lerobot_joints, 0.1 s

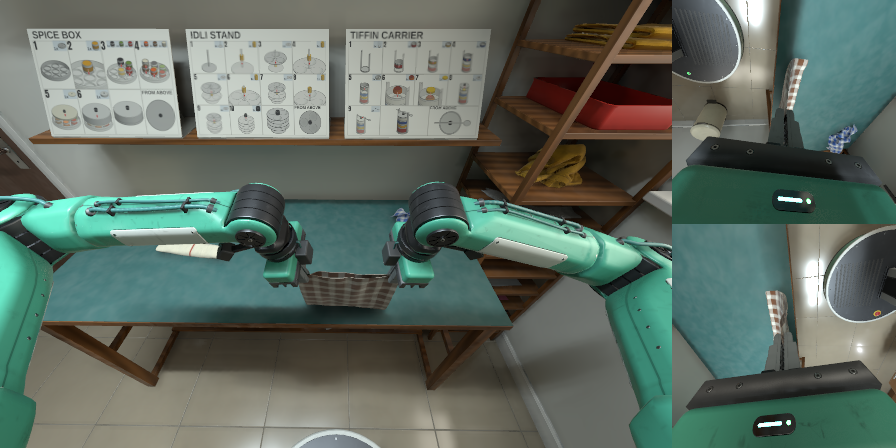R joints 72 41 -67 134 76 -101 -5, 439 -123 1049, 19 10 -98, -98 -3 -20, 3. L joints 86 38 -83 131 79 -84 -1, 441 70 1049, 19 -21 -96, 98 -5 20, 3. Torso joints 672. Base. Head 0 42. Camera 139 0 1470, 74 0 -67, 0 -100 0
{"right_j1.pos": 72.4, "right_j2.pos": 40.5, "right_j3.pos": -66.8, "right_j4.pos": 133.5, "right_j5.pos": 76.4, "right_j6.pos": -101.5, "right_j7.pos": -5.2, "right_grip.pos": 2, "left_j1.pos": 86.5, "left_j2.pos": 38.3, "left_j3.pos": -83.0, "left_j4.pos": 131.3, "left_j5.pos": 79.4, "left_j6.pos": -83.9, "left_j7.pos": -1.2, "left_grip.pos": 2, "t1.pos": 672.2, "forward.pos": 0.0, "left.pos": 0.0, "turn_left.pos": 0.0, "pan.pos": 0.0, "tilt.pos": 42.0}

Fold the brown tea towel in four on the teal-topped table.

{"right_j1.pos": 78.6, "right_j2.pos": 41.0, "right_j3.pos": -68.7, "right_j4.pos": 132.6, "right_j5.pos": 83.9, "right_j6.pos": -100.2, "right_j7.pos": -3.7, "right_grip.pos": 0, "left_j1.pos": 88.7, "left_j2.pos": 38.0, "left_j3.pos": -80.6, "left_j4.pos": 130.6, "left_j5.pos": 85.6, "left_j6.pos": -85.5, "left_j7.pos": -1.3, "left_grip.pos": 1, "t1.pos": 671.9, "forward.pos": 0.0, "left.pos": 0.0, "turn_left.pos": 0.0, "pan.pos": 0.0, "tilt.pos": 42.0}
